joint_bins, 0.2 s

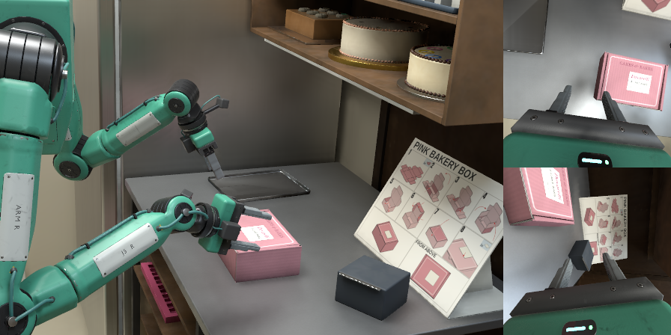R joints -10 23 -26 125 -11 -38 -62, 514 -140 168, 90 28 -34, 32 11 94, 60. L joints 8 19 -22 130 8 -107 36, 480 207 179, 42 5 -90, 12 -99 0, 60. Torso joints 836. Base. Camera 175 -1440 794, 22 91 -34, 97 -22 5

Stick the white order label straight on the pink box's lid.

done
